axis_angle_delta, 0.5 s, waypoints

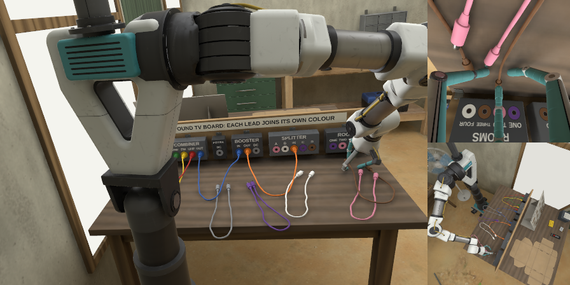R 629 -493 17, 54 18 -82, 12 95 28, 37, tips 0 -27 197, 22 13 198, -20 11 200. Base. Camera -497 -338 616, 87 29 -40, 27 -96 -11

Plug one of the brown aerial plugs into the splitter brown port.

position: 0.9 0.5 1.3; rotation: -0.29 0.37 0.88 20.7; gripper: 1.0; thumb: 0.0 0.9 0.0; index: -0.9 -0.5 -0.1; middle: 0.7 -0.5 -0.3
base: 0.0 0.0 0.0
